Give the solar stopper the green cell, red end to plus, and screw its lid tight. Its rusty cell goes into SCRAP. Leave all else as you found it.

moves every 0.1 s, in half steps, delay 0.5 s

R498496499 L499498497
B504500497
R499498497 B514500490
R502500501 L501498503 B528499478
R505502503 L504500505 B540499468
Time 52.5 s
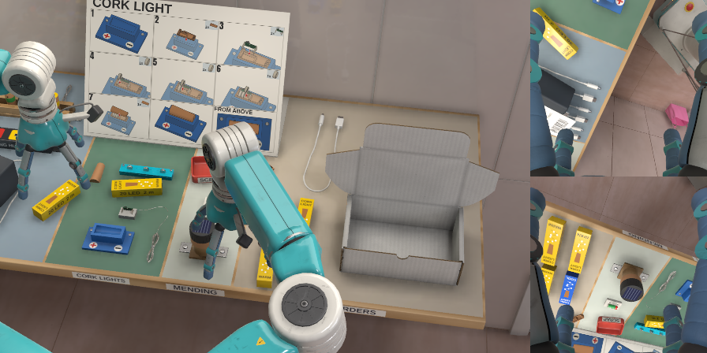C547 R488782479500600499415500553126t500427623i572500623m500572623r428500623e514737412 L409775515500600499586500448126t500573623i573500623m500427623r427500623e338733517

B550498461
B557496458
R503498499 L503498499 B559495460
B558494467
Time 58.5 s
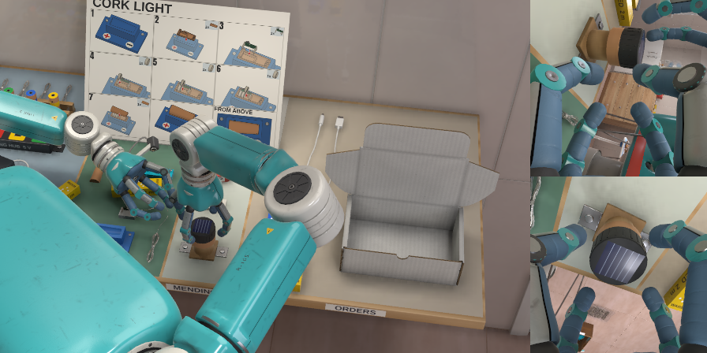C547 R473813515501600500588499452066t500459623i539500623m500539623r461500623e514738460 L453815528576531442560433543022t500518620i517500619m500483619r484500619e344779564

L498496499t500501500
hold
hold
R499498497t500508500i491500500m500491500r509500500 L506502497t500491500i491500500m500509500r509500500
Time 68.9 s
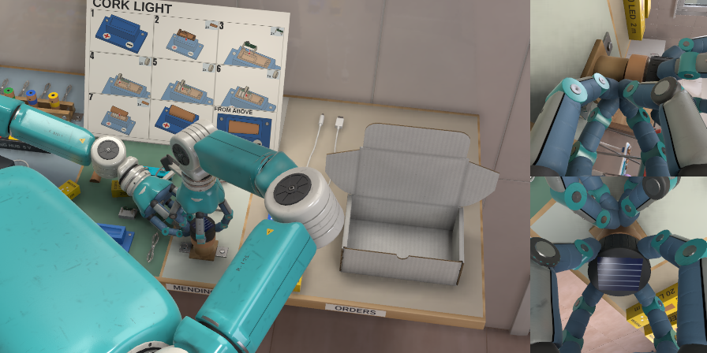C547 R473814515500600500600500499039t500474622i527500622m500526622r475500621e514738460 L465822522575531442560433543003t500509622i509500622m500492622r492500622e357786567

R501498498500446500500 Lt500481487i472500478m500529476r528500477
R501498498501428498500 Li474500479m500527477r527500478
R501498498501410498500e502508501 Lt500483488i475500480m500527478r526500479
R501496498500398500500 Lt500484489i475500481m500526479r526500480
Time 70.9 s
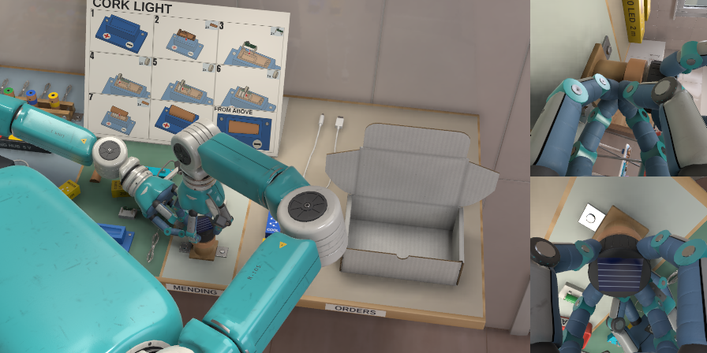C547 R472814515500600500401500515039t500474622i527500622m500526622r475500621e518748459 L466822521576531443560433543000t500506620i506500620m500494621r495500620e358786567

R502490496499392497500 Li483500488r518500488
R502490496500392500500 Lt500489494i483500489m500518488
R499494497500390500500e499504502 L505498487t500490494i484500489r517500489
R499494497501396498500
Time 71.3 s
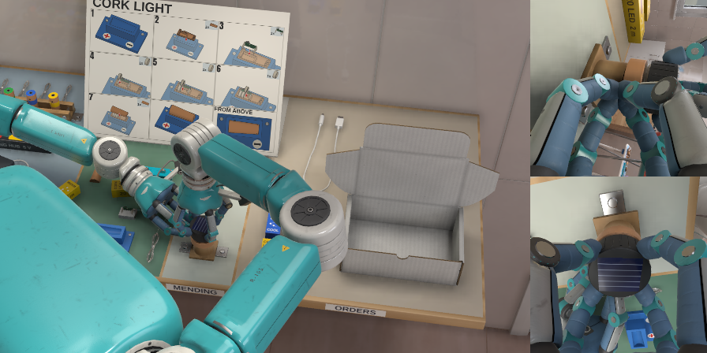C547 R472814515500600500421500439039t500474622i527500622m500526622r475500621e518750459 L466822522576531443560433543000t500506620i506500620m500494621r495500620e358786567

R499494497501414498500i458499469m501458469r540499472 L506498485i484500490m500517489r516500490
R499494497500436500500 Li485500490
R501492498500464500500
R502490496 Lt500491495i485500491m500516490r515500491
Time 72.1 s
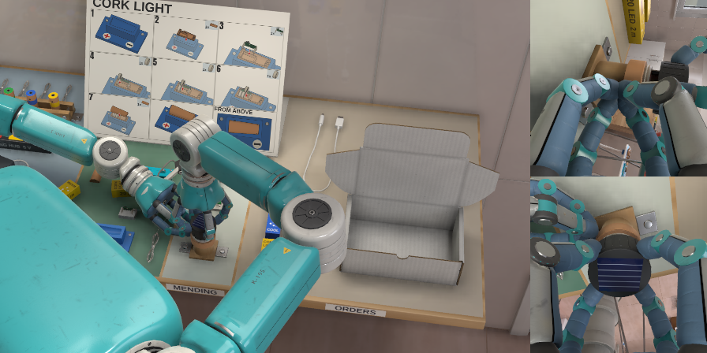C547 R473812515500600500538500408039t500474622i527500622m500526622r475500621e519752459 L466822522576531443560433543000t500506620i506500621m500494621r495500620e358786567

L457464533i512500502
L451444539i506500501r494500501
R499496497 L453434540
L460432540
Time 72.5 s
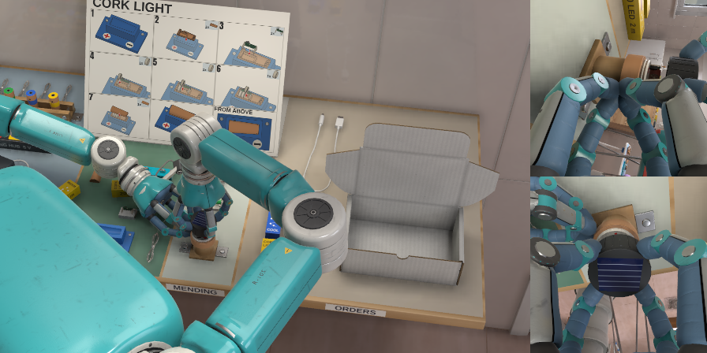C547 R473809514500600500539500408039t500474622i527500622m500526622r475500621e519750459 L464822522575531442560433543012t500514622i511500621m500489621r489500621e355785567

Ri458499469m501458469r540499472 L470444529
Ri458499469m501458469r540499472 L479462518
Ri458499469m501458469r540499472 L489480508
Ri458499469m501458469r540499472
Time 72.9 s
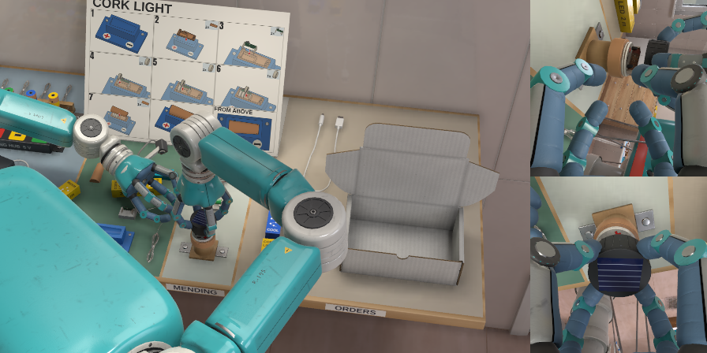C547 R473809514500600500538500408039t500474622i527500622m500526622r475500621e519750459 L454812530575531442560433543033t500523623i523500623m500477623r477500623e344776565

Ri458499469m501458469r540499472
Ri458499469m501458469r540499472
Ri458499469m501458469r540499472
Ri458499469m502458469r540499472 Lt500507503i510500503m500493503r489500503
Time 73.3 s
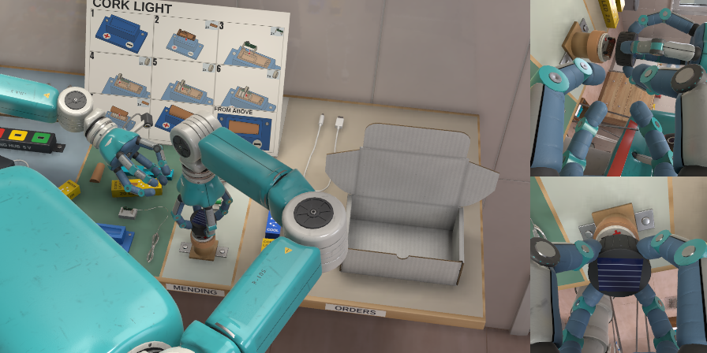C547 R473809514500600500538500408039t500474622i527500622m500526622r475500621e519750459 L449803535575531442561433543033t500523623i523500623m500477623r477500623e339769564

Ri458499469m502458469r540499472 Lt500523505i533500504m500477505r466500504
Ri458499469m502458469r540499472 Lt500536503i555500496m500461502r443500495
Ri458499469m502458469r540499473 Lt500539497i559500484m500459497r442500485
Ri458499469m502458469r540499473 Lt500528495i542500482m500471495r464500487
Ri458499469m502458469r540499473 Lr484500491
Ri458499469m502458469r540499472 Li510500493r490500493
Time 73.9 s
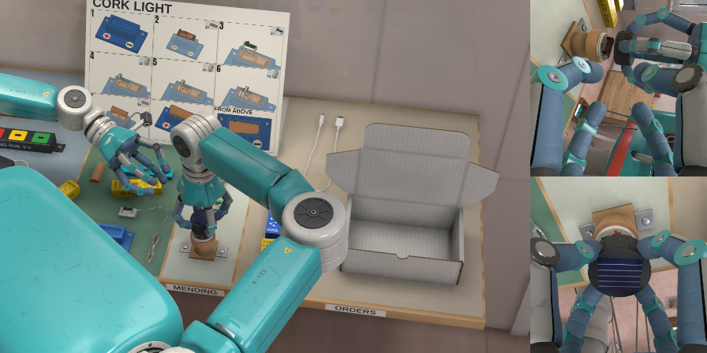C547 R473809514500600500538500408039t500474622i527500622m500526622r475500621e519750459 L449803535575531442561433543050t500532626i534500626m500469626r465500626e339769564

Ri458499469m502458469r540498472 Li505500496r493500494
Ri458499469m502458469r540498473 Lr494500495
R500496500i458499469m502458469r540498473 Lt500495500m500504500
R500488500i458499469m502458469r540498473 L500496496501494507500t500487500m500512500
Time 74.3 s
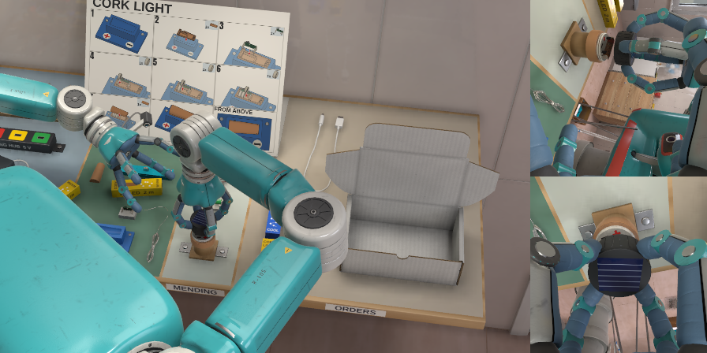C547 R473809514500600500538500408039t500474622i527500622m500526622r475500621e519750459 L449803535575531442561433543126t500571624i591500612m500430624r411500615e339769564

R503478499i458499469m502458469r540498473e502484496 L505494491499488513500t500488500m500512500
R514474496500504500500i458498469m502458469r540498473e509480491 L508492486500482521500t500490500m500511500
R526474494500508500500i458498469m502458469r540498473 L510492482501478528500t500493500m500511500
R533476493500508500500i458498469m502458469r539498473 L511490481502478529500t500495500m500511500e528434511
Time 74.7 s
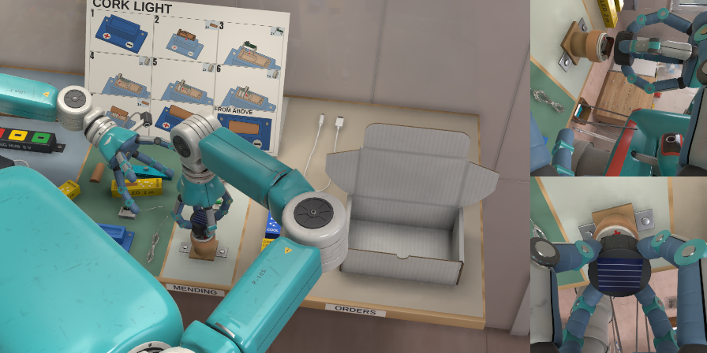C547 R473809514500600500538500408039t500474622i527500622m500526622r475500621e519750459 L449803535575531442560433543126t500572623i596500609m500429623r404500609e339769564

R540482494500508500500i457498469m502458469r539498473 L510488482500480525500t500495500m500510500
R542492494500510500500i457498469m502458469r539498473 L509490484499480522500t500494500m500504500
R545494493500512500500i457498469m502458469r539498473 L508492486499482522500t500493500m500503500
R548494492500512500500i457498469m502458469r539498473 L509492484501482523500t500498500i499500501m500510499
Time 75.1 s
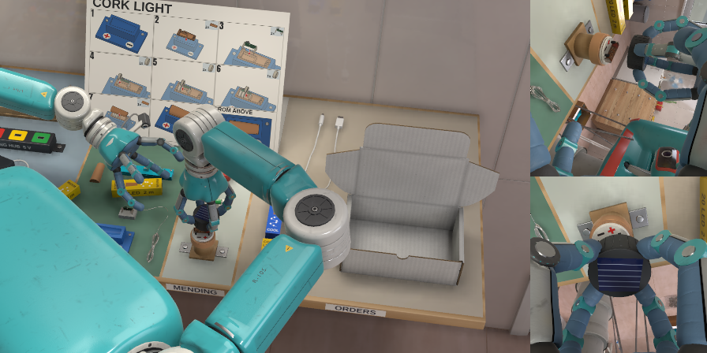C547 R476804514500600500536500407039t500474622i527500622m500526622r475500621e520747457 L451803533576543452564442550100t500557623i596500608m500444624r404500608e342759566

R553494490500512500500i457498469m502458469r539498473 L512494482500478530500t500502500i501500500m500502500
R562494491500514500500i457498469m502458469r539498473 L520496481500472534500t500498500e558506518
R569492490501518498500t500531479i457498469m502458469r539498473 L525496479502468538500t500499500m500499500
R582494488501520498500i457498469m502458469r539498473 L530498475503460545500t500496500m500498500
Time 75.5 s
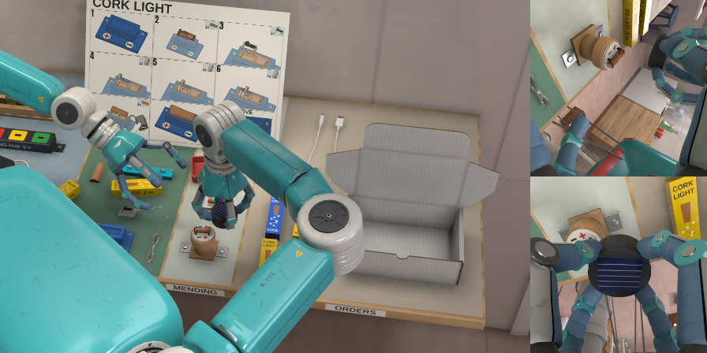C547 R485802513500600500529500404039t500474622i527500622m500526622r475500621e525746453 L453802530574556462566454559085t500550623i596500608m500452624r404500608e348747567

R595492486500522500500i457498469m502458469r539498473 L538498468502452554500
R597492485500524500500t500531480i457498469m502458469r539498473 L544500465501450560500e674472490
R590492485500522500500i457498469m502458469r539498473e521496466 L544502465502450563500
R566494488500516500500i457498469m502458469r539498473e514494478 L540504469502450558500
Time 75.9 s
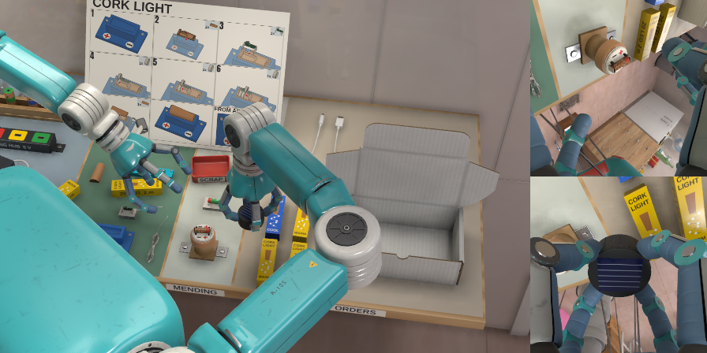C547 R498801511500600500518500402039t500474622i527500622m500526622r475500621e531746447 L457802526564573476563469572080t500549624i597500608m500455623r404500608e360746571

R541494493500510500500i457498469m502458469r539498473 L537504470502454554500
R520496497i457498469m502458469r539498473 L527502476501466539500
Ri457498469m502458469r539498473 L516500484502480526500
Ri457498469m502458469r539498473 L507498492499490513500
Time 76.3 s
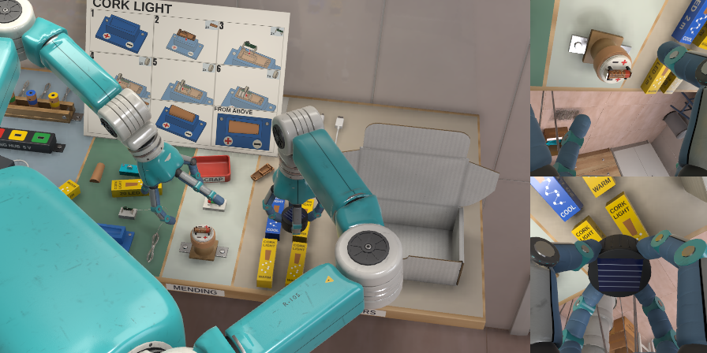C547 R519800509500600500501500400039t500474621i527500622m500526622r475500621e538746439 L466803520532595495542491591079t500546624i597500608m500454623r404500608e395742570

Ri457498469m502458469r539498473
Ri457498469m502458469r539498473
Ri457498469m502458469r539498473
R498496499i457498469m502458469r539498473 Lt500497500m500503500
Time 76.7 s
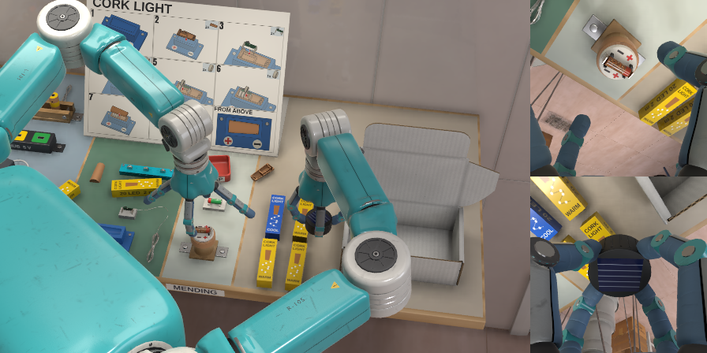C547 R525800508500600500496500400039t500474621i527500622m500526622r475500621e539746437 L471804515502600500518499598079t500546624i597500608m500454623r404500608e416739561

Ri457498469m502458469r539498474 L500498500t500491494m500512491
Ri457498469m502458469r539498474 L500500500t500488491
Ri457498469m502458469r539498474 L498502499500498500500t500488489m500512489
Ri457498469m502458469r539498474 L498504499500496500500t500489493m500511494
Ri457498469m502458469r539498474 L498506499501496498500m500511497
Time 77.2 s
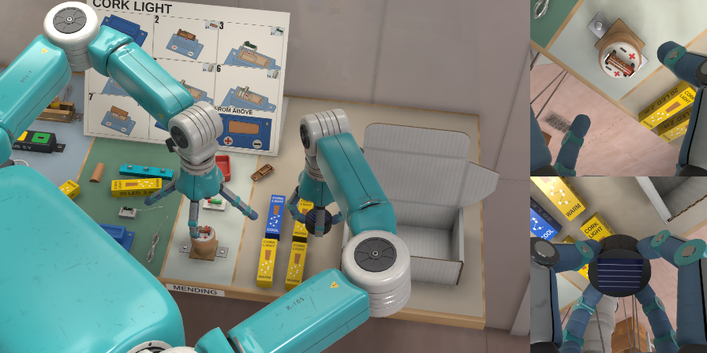C547 R525800508500600500497500400039t500474621i527500622m500526622r475500621e539746437 L472804515500600500517500599078t500546624i597500608m500454623r404500608e417739561

Ri457498469m502458469r539498474 L498506499501496498500m500510499
Ri457498469m502458469r539498474 L498506499500496500500t500497499m500506499
Ri457498469m502458469r539498474 L498506499500496500500t500496499m500506499
Ri457498469m502458469r539498474 L498506499500496500500t500494500m500504500
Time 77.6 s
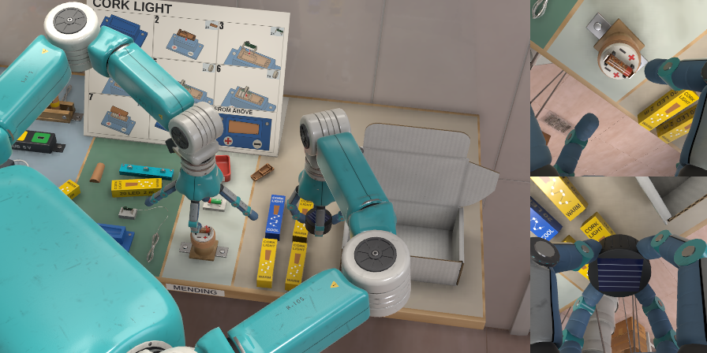C547 R525800508500600500497500400039t500474621i527500622m500526622r475500621e539746437 L472805515500600500515501599047t500531613i597500608m500470612r404500608e417740561

Ri457498469m502458469r539498474 L498506499502496501500t500494500
Ri457498469m502458469r539498474 L500506500502496501500
Ri457498469m502458469r539498474 L500504500500496500500t500501500
Ri457498468m502458469r539498474 L498506499498496499500t500499499i498500502m500505498r501500501
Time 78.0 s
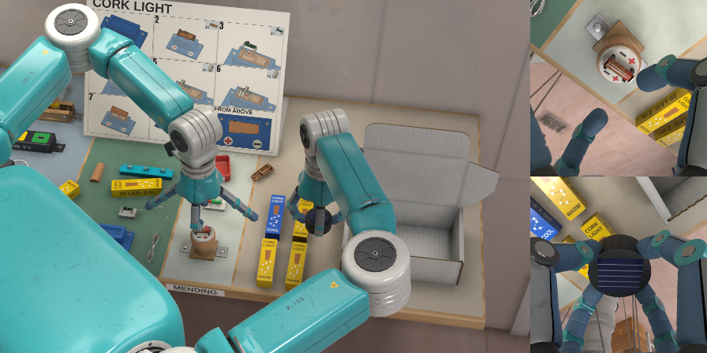C547 R525800508500600500497500400039t500474621i527500622m500526622r475500621e539746437 L472807515500600500512500599032t500525611i597500608m500479611r404500608e417741561

Ri457498468m502458469r539498474 L497506501500496500500t500500499i499500501m500501499r501500500
Ri457498468m502458469r539498474 L498506499500496500500t500497499i498500501m500504498r501500501
Ri457498468m502458469r539498474 L499504497500496500500t500498501i500500499m500498501r499500499
Ri457498468m502458469r539498474 L498504499500496500500i501500499
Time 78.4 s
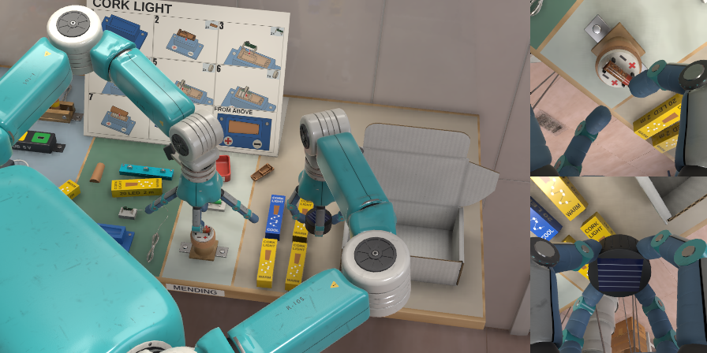C547 R525800508500600500497500400039t500474621i527500622m500526622r475500621e539746437 L472808515500600500509500600024t500520611i597500608m500482611r404500608e418741561

Ri457498468m502458469r539498474 L500506500500496500500i502500498
Ri457498468m502458469r539498474 L500506500500496500500i502500498
Ri457498468m502458469r539498474 L498508499i503500497
Ri457498468m502458469r539498474 L498510499501498498500i502500498
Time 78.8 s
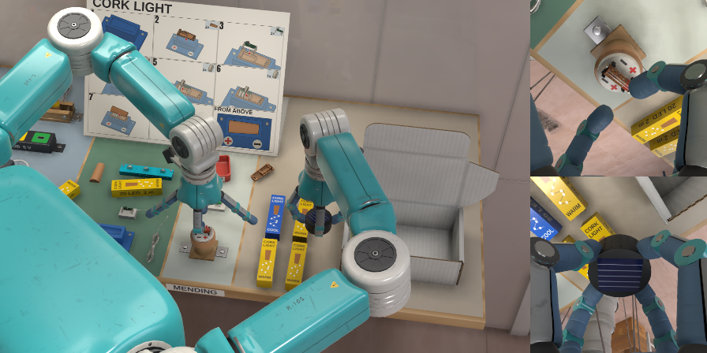C547 R525800508500600500497500400039t500474621i527500622m500526622r475500621e539746437 L472810515500600500506500600020t500518610i594500611m500485610r406500610e418743561

Ri457498468m502458469r539498474 L498514499
Ri457498468m502458469r539498474 L498518499500498500500
Ri457498468m502458469r539498474 L498520499i502500498
Ri457498468m502458469r539498474 L498516499
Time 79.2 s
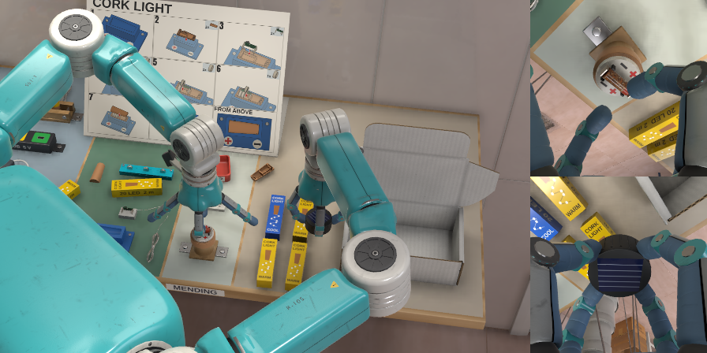C547 R525800508500600500497500400039t500474621i527500622m500526622r475500621e539746437 L472812515500600500504500600022t500518611i593500611m500483611r405500610e418744561

Ri457498468m502458469r539498474 L498508499i504500496
Ri457498468m503458469r539498474 L498502499
Ri457498468m503458469r539498474
Ri457498468m503458469r539498474
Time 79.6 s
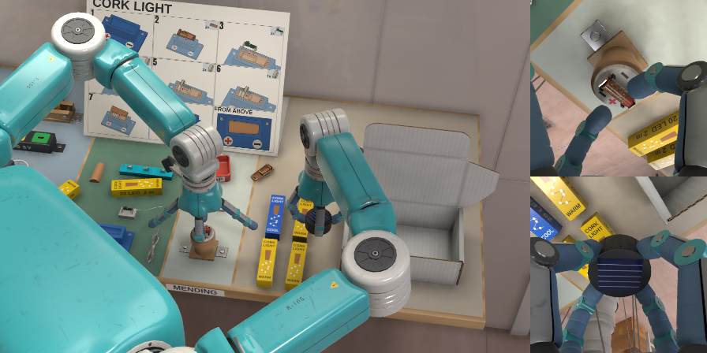C547 R525800508500600500497500400039t500474621i527500622m500526622r475500621e539746437 L472817515500600500502500600022t500518612i592500612m500483611r405500610e418746561

Ri457498468m503458469r539498474
Ri457498468m503458469r539498474 Lt500496500m500503500
Ri457498468m503458469r539498474 Lt500495500m500505500
Ri457498468m503458469r539498474 Lt500495500m500505500
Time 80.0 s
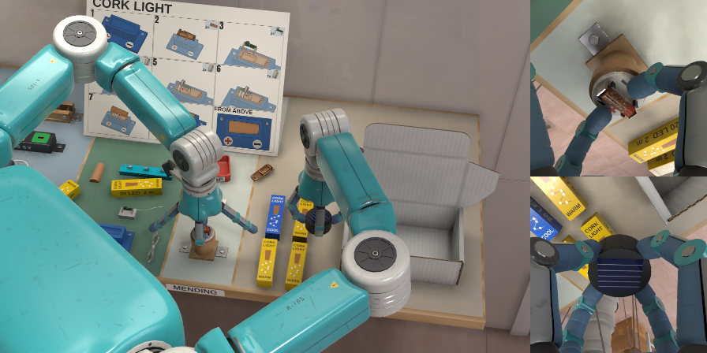C547 R525800508500600500497500400039t500474621i527500622m500526622r475500621e539746437 L472818515500600500502500600022t500518612i592500612m500483611r405500610e418747561

Ri457498468m503458469r539498474 Lt500495500m500505500
Ri457498468m503458469r539498474 Lt500495500m500505500
Ri457498468m503458469r539498474 Lt500495500m500505500
Ri457498468m503458469r539498474 Lt500498499m500501499
Ri457498468m503458469r539498474 Lt500498497i503500497m500504496r499500499
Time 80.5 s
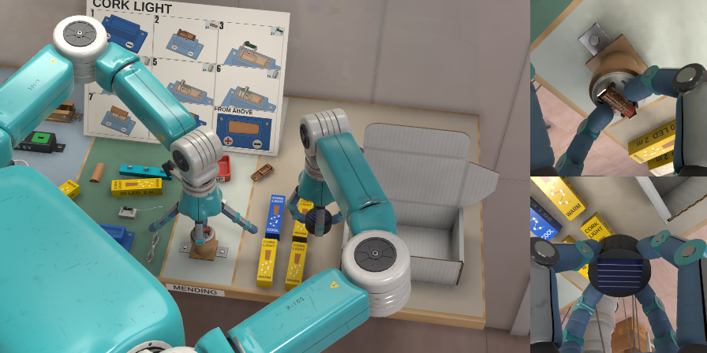C547 R525800508500600500497500400039t500474621i527500622m500526622r475500621e539746437 L472818515500600500502500600014t500513612i592500612m500486611r405500610e418747561

Ri457498468m503458469r539498474 Lt500496496i501500499m500508494r502500501
Ri457498468m503458469r539498474 Lt500494495i498500502m500510493r505500504
Ri457498468m503458469r539498474 Li496500503r506500505
Ri457498468m503458469r539498474 L499498497i496500503r505500503
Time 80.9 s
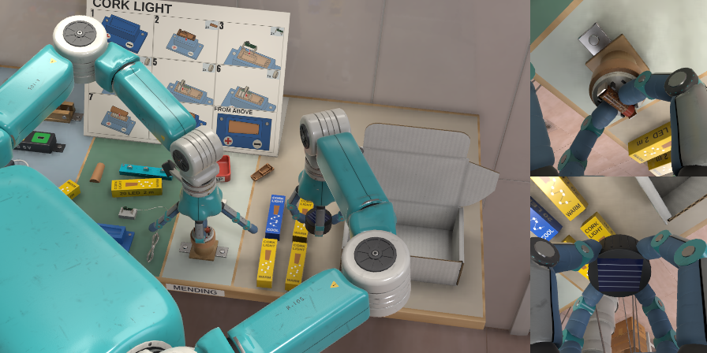C547 R525800508500600500497500400039t500474621i527500622m500526622r475500621e539746437 L472818515500600500502500600007t500509612i592500612m500489612r405500610e418747561

Ri457498468m503458469r539498474 Li496500503r503500502
Ri457498468m503459469r539498475 L500498500i496500502
Ri457498468m503459469r539498475 Li498500502r505500503
Ri457498467m503459469r539498474 Li498500501
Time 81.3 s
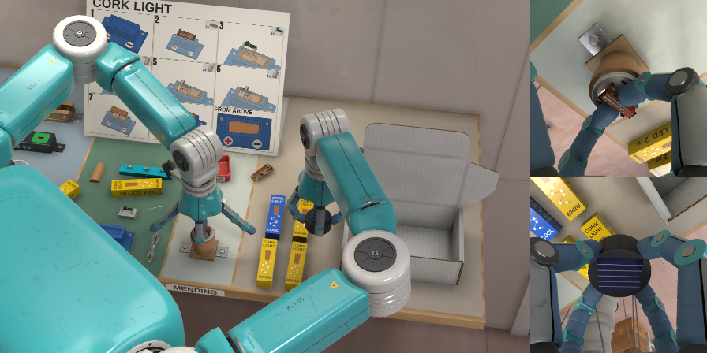C547 R525800508500600500497500400039t500474621i527500622m500526622r475500621e539746437 L472818516500600500502500600005t500509611i589500614m500491610r411500615e418747561

Ri457498467m503459469r539498474 L498496499i496500502
Ri457498467m503459469r539498474 L498492499r504500502
Ri457498467m503459469r539498474 L498488499i496500502
Ri457498467m503459469r539498474 L498474499i496500502r503500501
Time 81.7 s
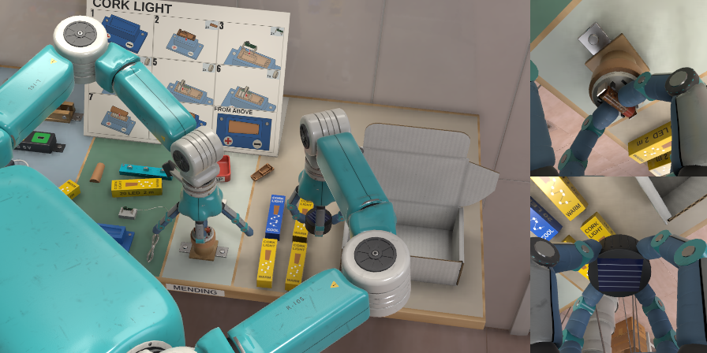C547 R525800508500600500497500400039t500474621i527500622m500526622r475500621e539746437 L472818515500600500502500600005t500509610i584500618m500491610r415500617e419747561

Ri457498467m503459469r539498474 L498462504500502500500i496500502r503500501
Ri457498467m503459469r539498474 L498456524500510500500
Ri457498467m503459469r539498474 L500460550500520500500i497500501r503500501
Ri457498467m503459469r539498474 L502474583500532500500
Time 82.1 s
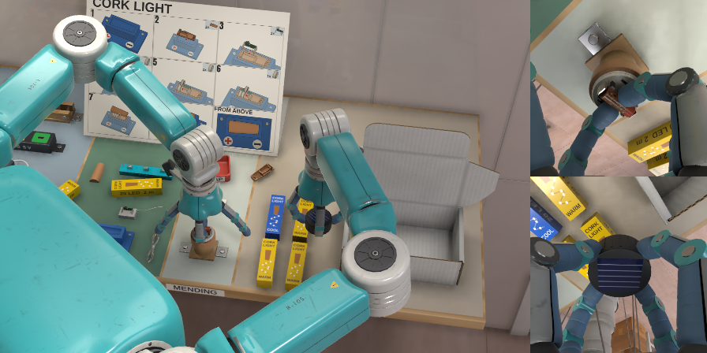C547 R525800508500600500497500400039t500474621i527500622m500526622r475500621e539746437 L472817516500600500502500600005t500509610i581500620m500491610r420500620e418746561

Ri457498467m503459469r539498474 L502492608500542500500
Ri457498467m503459469r538497474 L503502623502548501500
Ri457498467m503459469r538497474 L504504625502550501500
Ri457498467m503459469r538497474 L505502619500548500500
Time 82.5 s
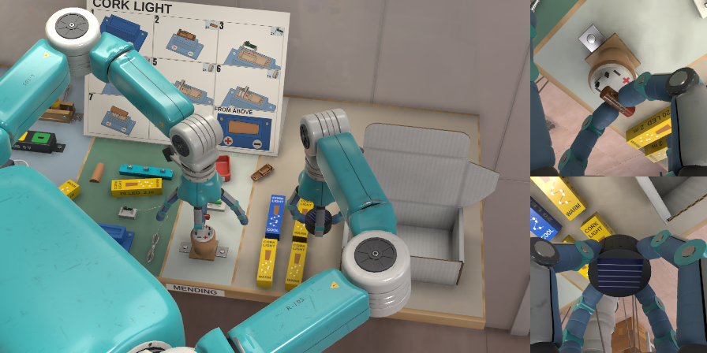C547 R525800508500600500497500400039t500474621i527500622m500526622r475500621e539746437 L472809521500600500510500599005t500509610i577500621m500491610r424500621e414742563

Ri457498467m503459469r538497474 L503502611501544498500
Ri457498467m503459469r538497474 L501500585503534499500
Ri457498467m503459469r538497474 L501498556502524501500
Ri457498467m503459469r538497474 L502496526500512500500
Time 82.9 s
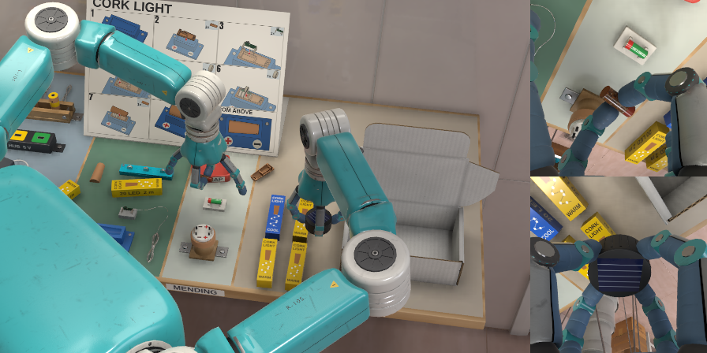C547 R525800508500600500497500400039t500474621i527500622m500526622r475500621e539746437 L472809547499600500542500591005t500509610i575500622m500491610r425500622e404745568

Ri457498467m503459469r538497474 L501498507501504498500
Ri457498467m503459469r538497474 L498498499
Ri457498467m503459469r538497474
Ri457498467m503459469r538497474
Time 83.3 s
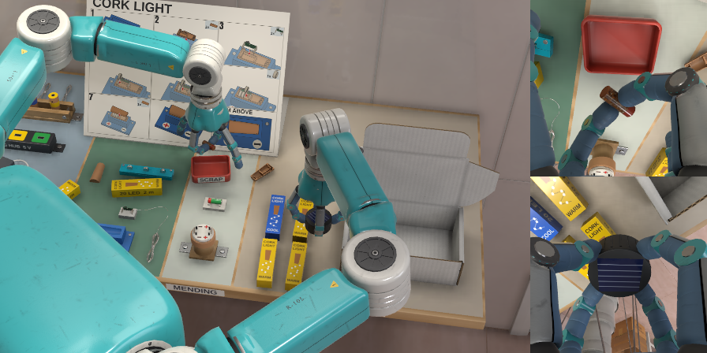C547 R525800508500600500497500400039t500474621i527500622m500526622r475500621e539746437 L473810566499600500564501577005t500509610i575500622m500491610r425500622e401747569

Ri457498467m503459469r538497474 L498506499
Ri457498467m503459469r538497474 L499520497
Ri457498467m503459469r538497474 L497540496500502500500
Ri457498467m503459469r538497475 L497554496
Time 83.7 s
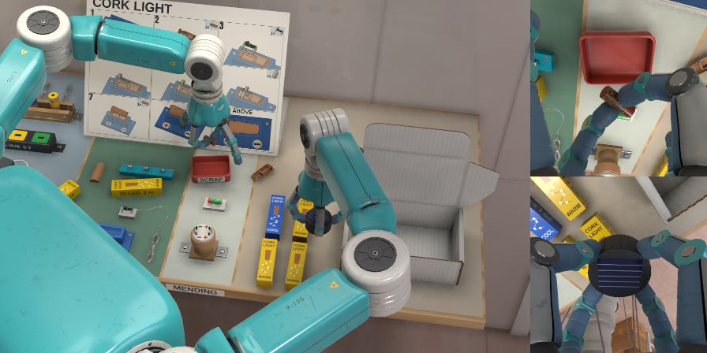C547 R525800508500600500497500400039t500474621i527500622m500526622r475500621e539746437 L473810567500600500565500576005t500509610i575500622m500491610r425500622e401748569

Ri457498467m503459469r538497475 L497556496
Ri457498467m503459469r538497475 L496552498
Ri457498467m503459469r538497475 L498536499
Ri457498467m503459469r538497475 L498522499t500495497m500507496
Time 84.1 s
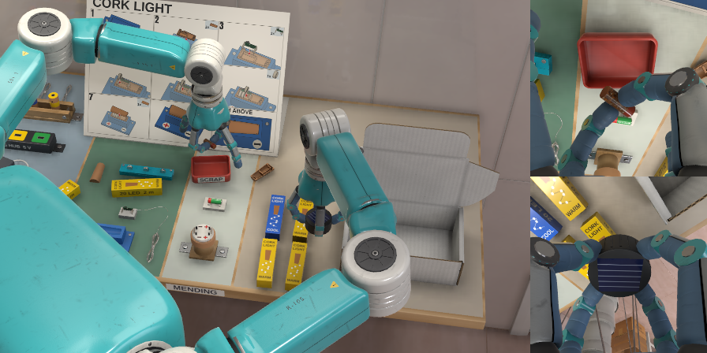C547 R525800508500600500497500400039t500474621i527500622m500526622r475500621e539746437 L473815567500600500566500575005t500509610i575500622m500491610r425500622e401750570

Ri457498467m503459469r538497475 L500510500t500498499m500503499
Ri457498467m503459469r538497475 Lt500501500m500499500
Ri457498467m503459469r538497475 Lt500502500m500498500
Ri457498467m503459469r538497475 Lt500503499m500497499
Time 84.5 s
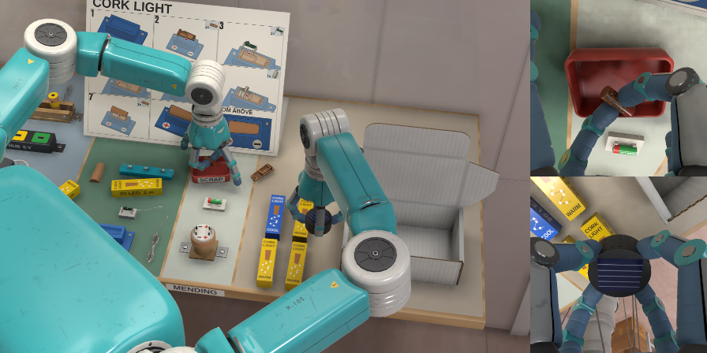C547 R525800508500600500497500400039t500474621i527500622m500526622r475500621e539746437 L473826566500600500566500575005t500509610i575500622m500491610r425500622e402756570

Ri457498467m503459469r538497475 Lt500503499m500497499
Ri457498467m503459469r538497475 Lt500503500i506500497r494500497
Ri457498467m503459469r538497475 Li513500493m500498501r489500494
Ri457498467m503459469r538497475 Li513500493m500499501
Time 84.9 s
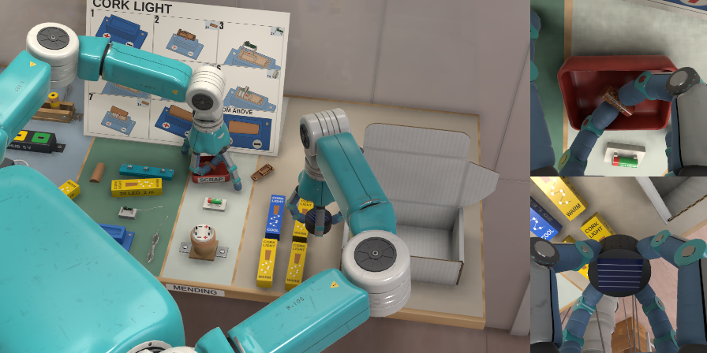C547 R525800508500600500497500400039t500474621i527500622m500526622r475500621e539746437 L473828567500600500566500575008t500510611i575500622m500489611r425500622e402757570

Ri457498467m503459469r538497475 Lr492500496
Ri457498467m503459469r538497475 Lr495500497
Ri457498467m503459469r538497475 Li501500499r497500498
Ri457498467m503459469r538497475
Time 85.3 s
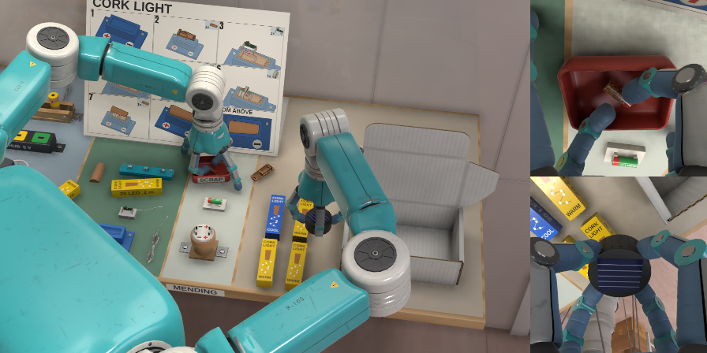C547 R525800508500600500497500400039t500474621i527500622m500526622r475500621e539746437 L473828567500600500566500575014t500514611i581500619m500486610r420500619e402757570

Ri457498467m503459469r538497475 Lt500504500i501500499m500497500r498500498
Ri456498467m503459469r538497475 L499490497i504500497m500496500r495500497
Ri456498467m503459469r538497475 L499480497i506500496r495500496
Ri456498467m503459469r538497475 L499462497i505500496r495500496
Ri457498467m503459469r538497475 L498446492500496500500i503500497
Ri457498467m503459469r538497475 L500442470500478500500i502500498r497500497e504464497
